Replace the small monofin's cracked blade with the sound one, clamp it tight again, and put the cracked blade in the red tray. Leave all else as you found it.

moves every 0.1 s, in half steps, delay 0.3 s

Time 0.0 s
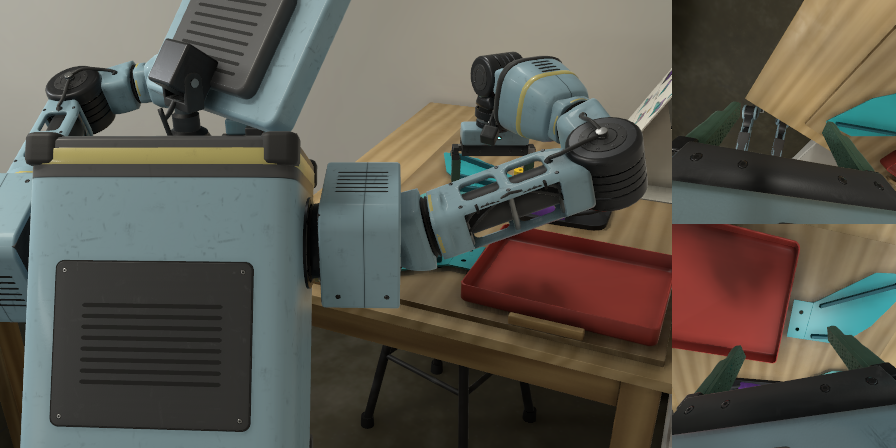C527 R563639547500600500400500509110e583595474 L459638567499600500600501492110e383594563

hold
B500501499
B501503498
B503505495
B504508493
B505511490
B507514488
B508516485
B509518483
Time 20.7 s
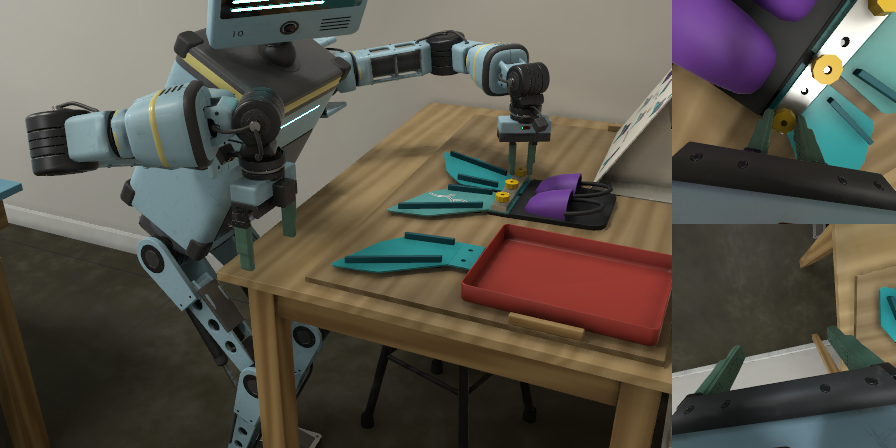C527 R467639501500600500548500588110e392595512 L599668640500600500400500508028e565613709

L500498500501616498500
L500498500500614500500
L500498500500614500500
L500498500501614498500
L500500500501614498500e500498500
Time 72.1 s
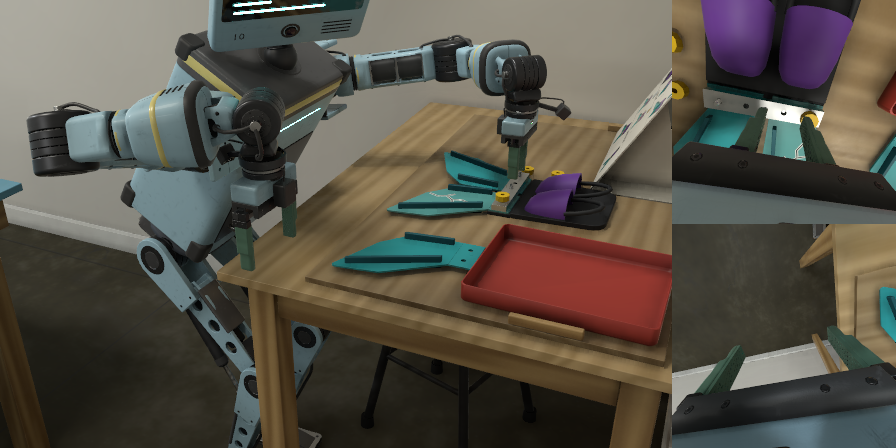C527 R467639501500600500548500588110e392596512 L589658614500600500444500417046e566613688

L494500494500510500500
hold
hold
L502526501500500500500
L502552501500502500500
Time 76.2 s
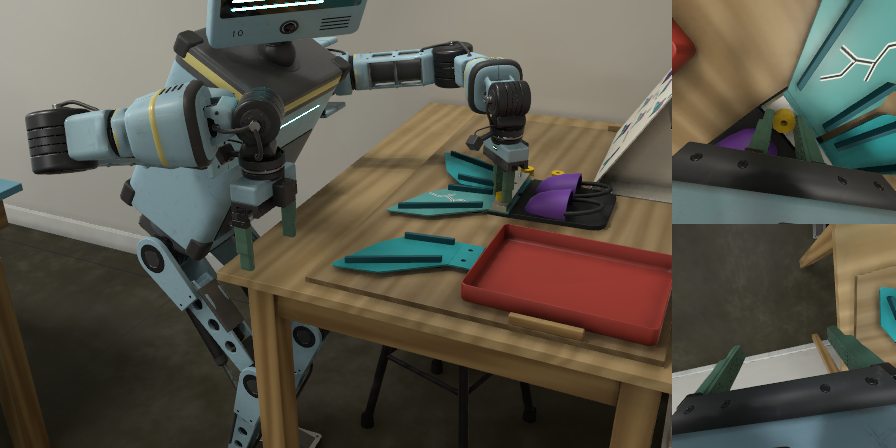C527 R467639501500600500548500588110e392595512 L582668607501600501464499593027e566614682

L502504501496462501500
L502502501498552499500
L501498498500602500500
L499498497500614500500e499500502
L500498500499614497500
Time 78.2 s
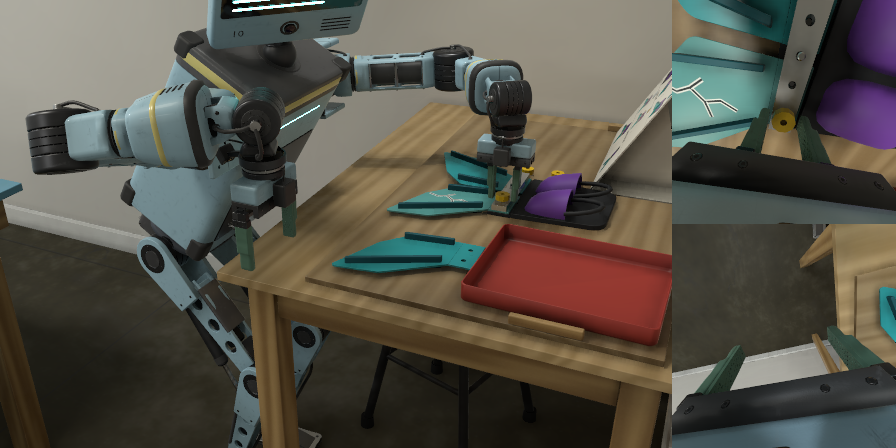C527 R467639501500600500548500588110e392595512 L582668607500600500584500446038e566616683

L500500500500614500500
L500500500501614498500
L500500500501614498500
L500500500501614498500e499494502
L500500500501614498462
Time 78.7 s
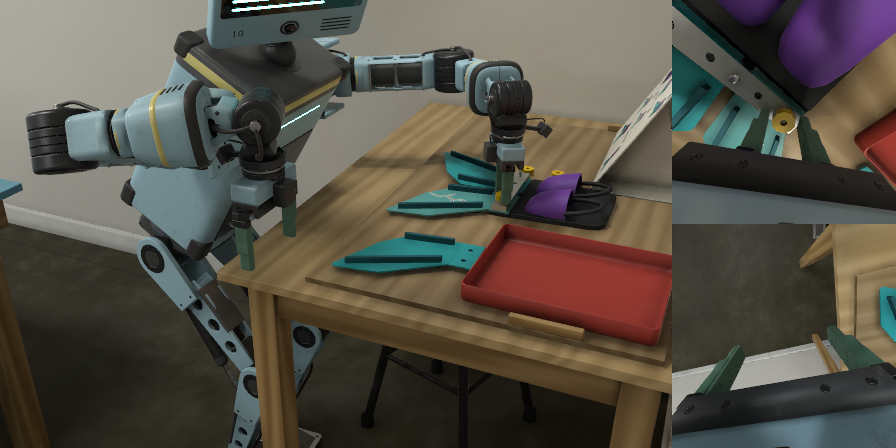C527 R467639501500600500548500588110e392595512 L582668607500600500493500400038e566617682

L500500500500554500500
L500502500499462502500
L500502500499404502500
L500502500499388502500
L500502500499386502500
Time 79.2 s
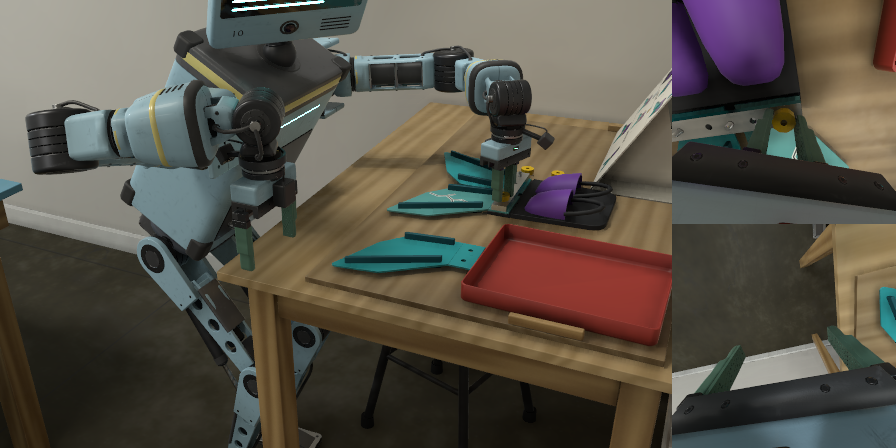C527 R467639501500600500548500588110e392595512 L582668607500600500427500431029e566617683

L500502500499386502500
L500504500497386503500e501496504
L500504500497386503500
L500504500497386501500
L501504498499386502500
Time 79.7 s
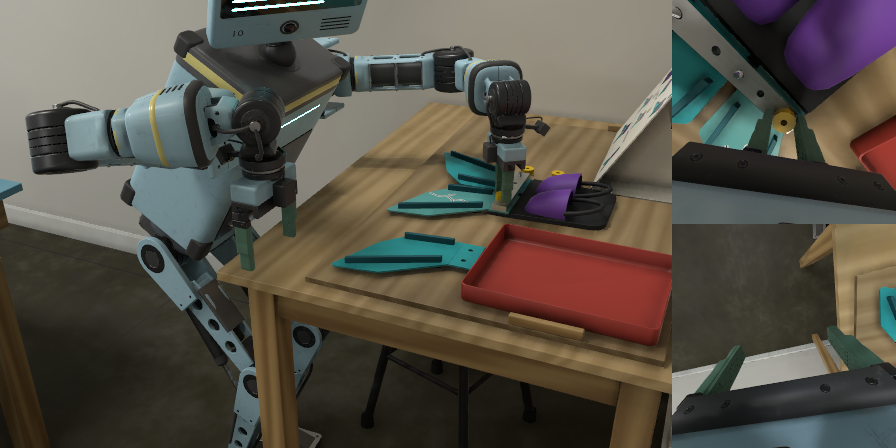C527 R467639501500600500548500588110e392595512 L582668607501600501522500403029e566617682

L501504498499386502500
L501504498497384501500
L501504498497384501500
L501504498499386502500e499496504
L501504498499386502500
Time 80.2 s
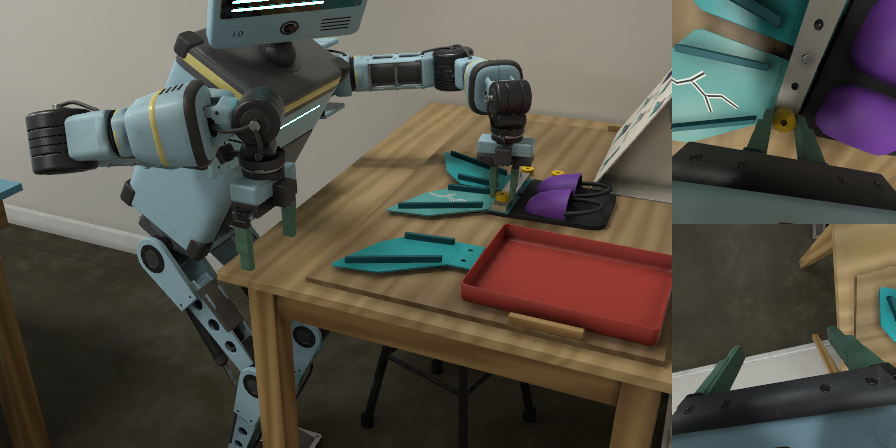C527 R467639501500600500548500588110e392595512 L582668607500600500596500473029e566616682

L503504499499386502500
L503504499497386501500
L503506499497386501500
L503506499497386503500e500492500
L503506499497386503500
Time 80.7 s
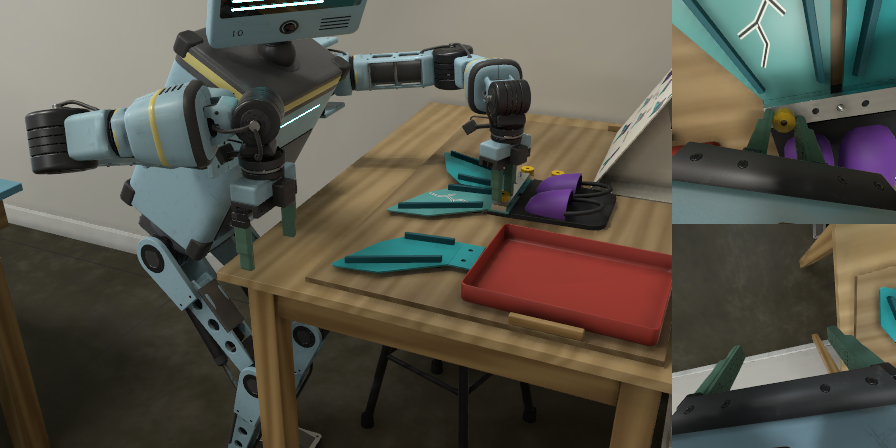C527 R467639501500600500548500588110e392595512 L582668607501600501570499571029e566615682

L503506499497386501500
L503506499497384501500
L503506499497384501500
L502506501497386501500
L502506501497386501500
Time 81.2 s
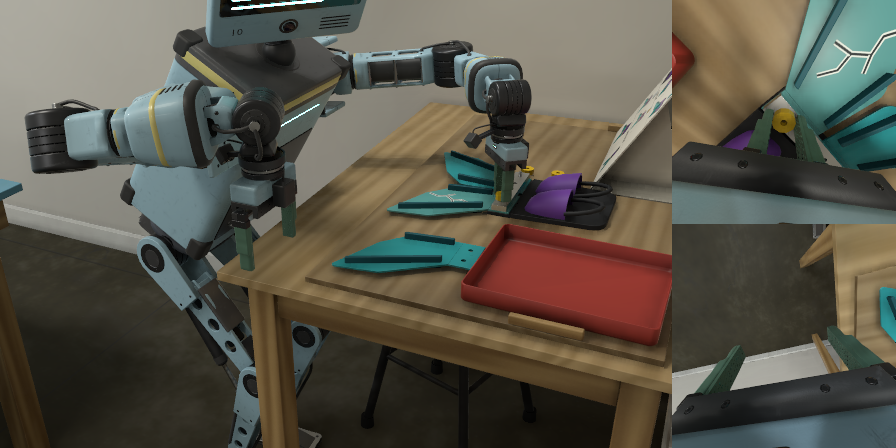C527 R467639501500600500548500588110e392595512 L582668607500600501472500596029e566614682

L502506501497408501500
L502506501500452500500
L502506501500486500500
hold
hold
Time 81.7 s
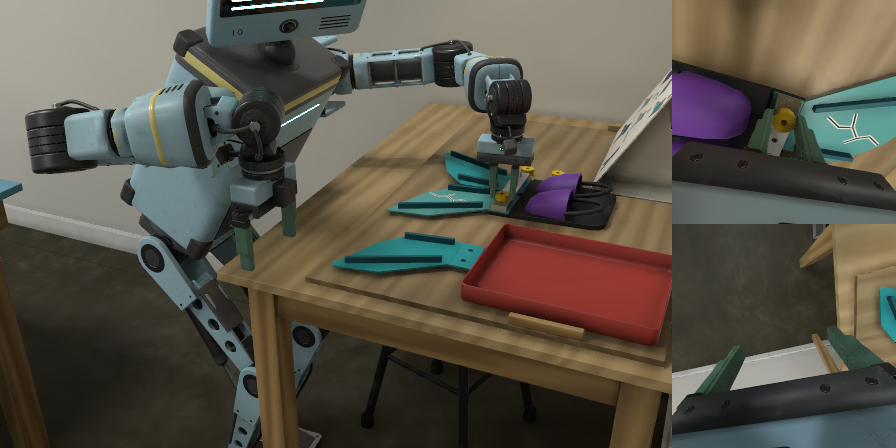C527 R467639501500600500548500588110e392595512 L582668607500600500406500534029e566614683

L502504501500548500510
L502504501501596498509e501500498
L502502501501614498500
L500498500500614500500
L500498500500614500500
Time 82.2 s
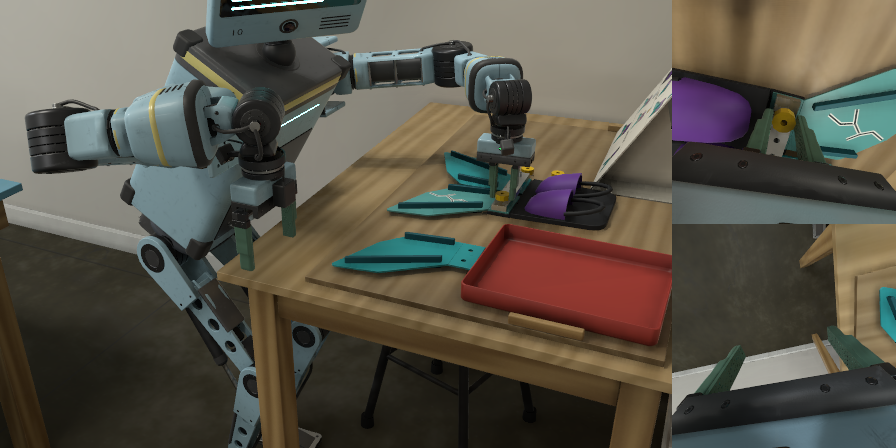C527 R467639501500600500548500588110e392595512 L582668607500600500415500552037e566614682

L500498500501614498500
L500498500499614497500
L500500500499614497500
L500500500501614498500e500498500
L500500500501614498500
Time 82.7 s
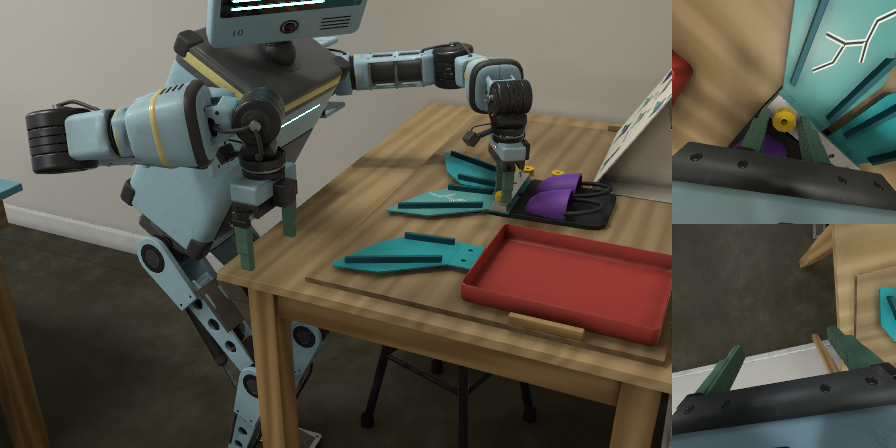C527 R467639501500600500548500588110e392595512 L582668607500600500505500600038e566615682

L500500500500614500500
L500500500500614500500
L500500500501614498500
L500500500501614498500
L500500500501614498500
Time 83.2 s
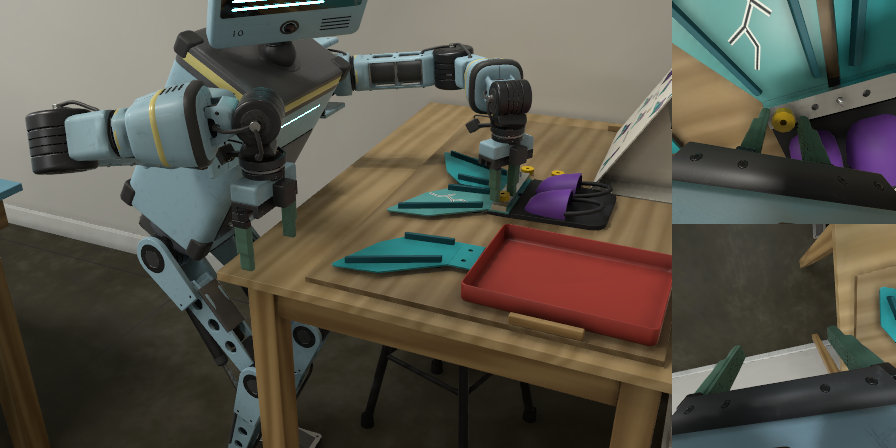C527 R467639501500600500548500588110e392595512 L582668607500600500590500544038e566615683

L500500500500614500500
L500500500500614500500e500496500
L500500500501614498500
L500500500501614498500
L500502500500614500500
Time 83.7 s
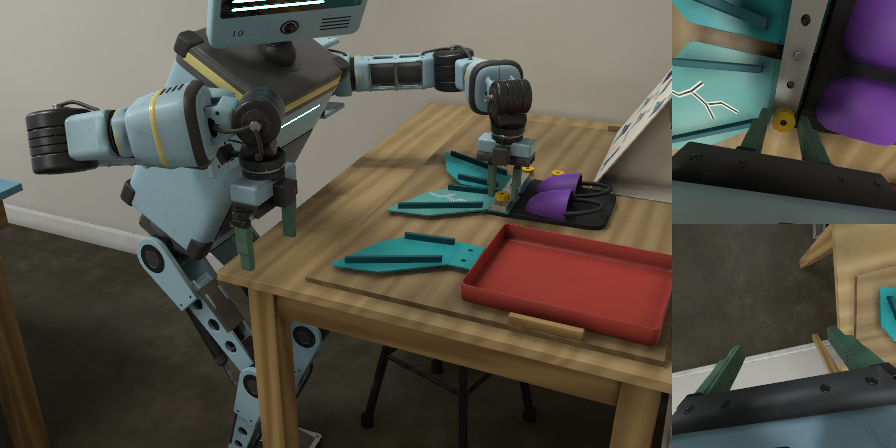C527 R467639501500600500548500588110e392595512 L582668607500600500582500442038e566617683

L500500500500614500500
L500500500501614498500
L500500500501614498500
L500500500501614498500
L500500500500608500462
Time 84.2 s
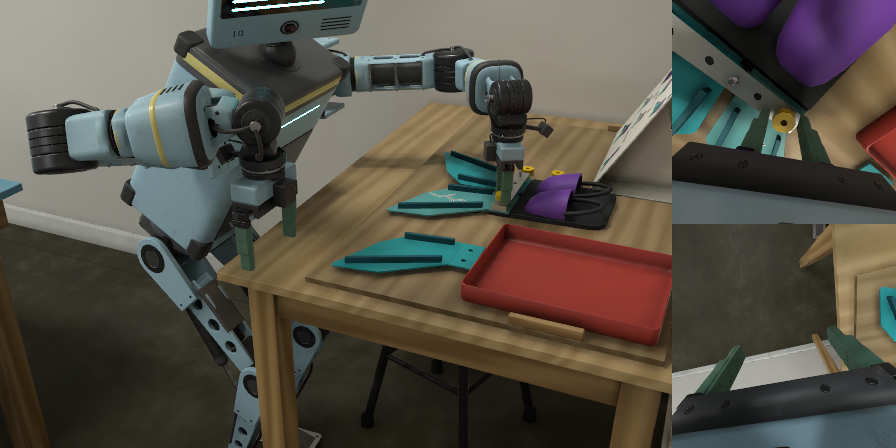C527 R467639501500600500548500588110e392595512 L582668607500600500489500401038e566617683

L500500500500538500500e499492502
L500500500500448500500
L500500500500398500500
L500500500500386500500
L500502500499386502500
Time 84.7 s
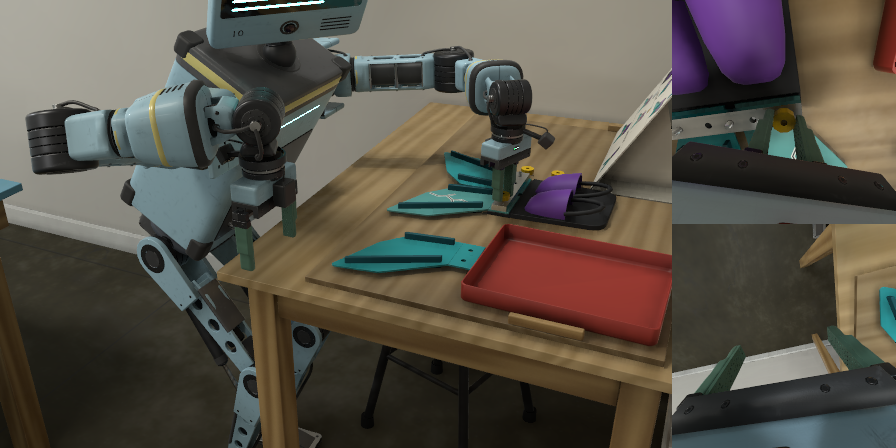C527 R467639501500600500548500588110e392595512 L582668607500600500429500429027e566617682

L500502500499386502500
L500502500499386502500
L500502500499386502500
L500504500497386503500e501496504
L500504500497386503500
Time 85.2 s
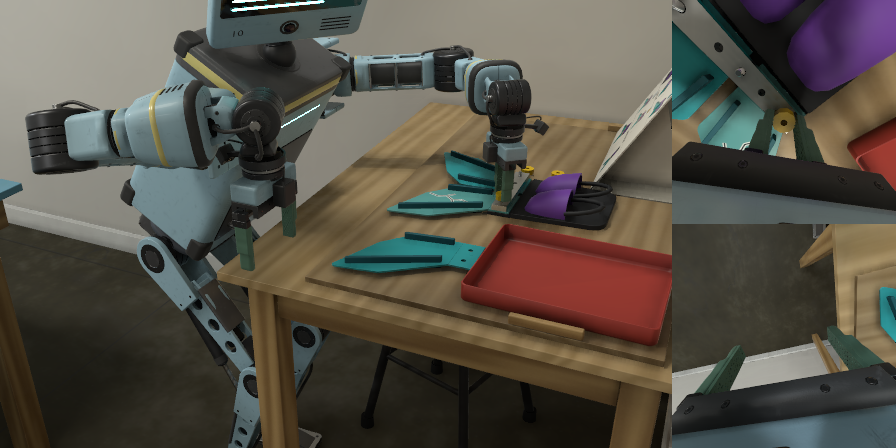C527 R467639501500600500548500588110e392595512 L582668607501600500527500404027e566617682

L501504498497384501500
L501504498499384502500
L501504498499386502500
L501504498497386501500
L501504498497386501500
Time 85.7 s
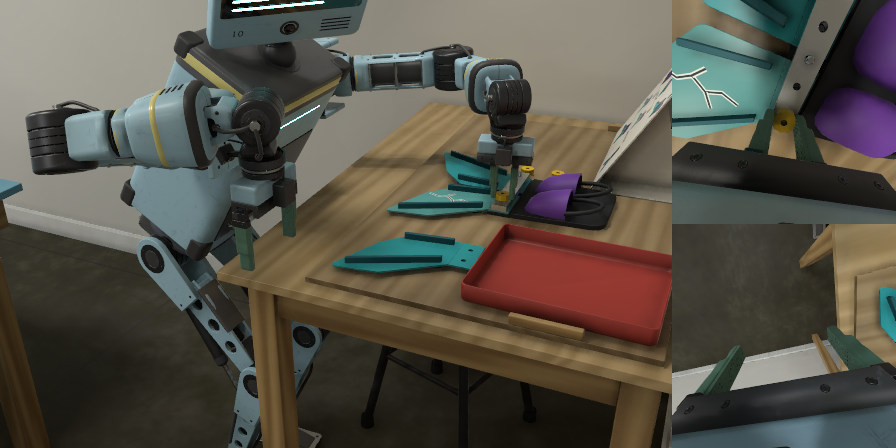C527 R467639501500600500548500588110e392595512 L582668607500600500597500477027e566616682

L503504499499386502500e499496504
L503504499499386502500
L503504499497386501500
L503504499497386501500
L503504499497386503500e500492500
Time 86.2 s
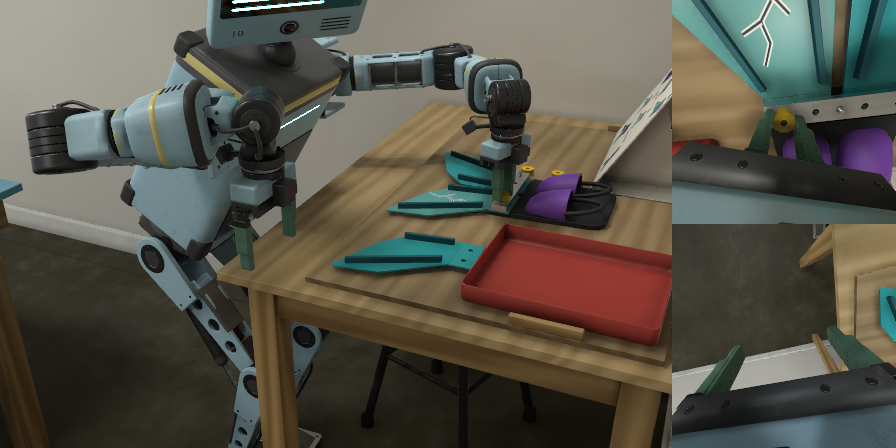C527 R467638501500600500548500588110e392595512 L582668607501600500567499574027e566615682

L503504499497386503500
L503504499497384501500
L503504499497384501500
L503504499497386501500
L502504501497386501500
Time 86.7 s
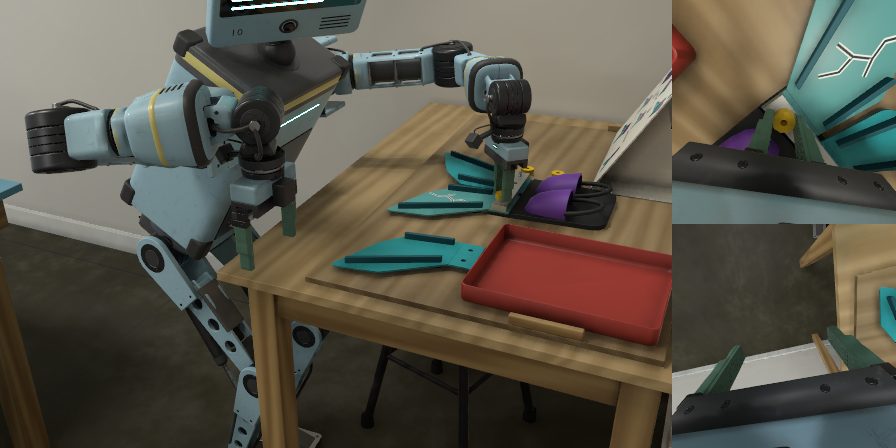C527 R467639501500600500548500588110e392594512 L582668607500600501468499595027e566614682

L502504501497416501500
L502504501497462501500
L502504501498490499500
hold
hold
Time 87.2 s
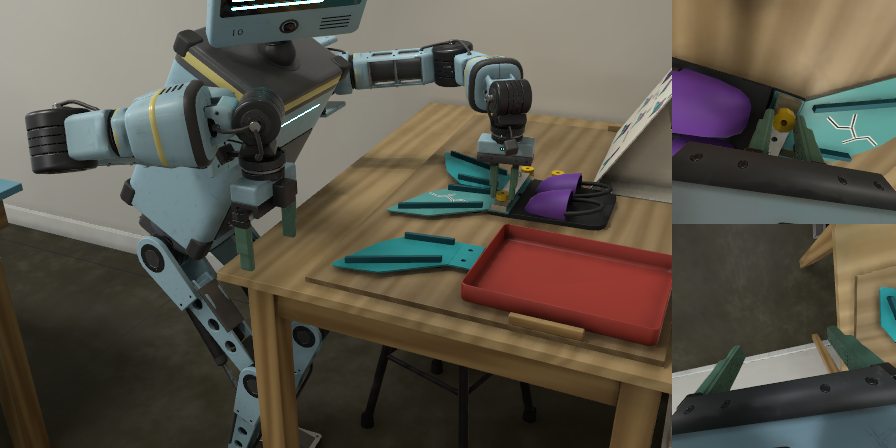C527 R467639501500600500548500588110e392595512 L582668607500600501406500533027e566613682

L502504501498508499511
L502504501498548499500
L502502501498592499500
L500498500498612499500
L500498500501614498500
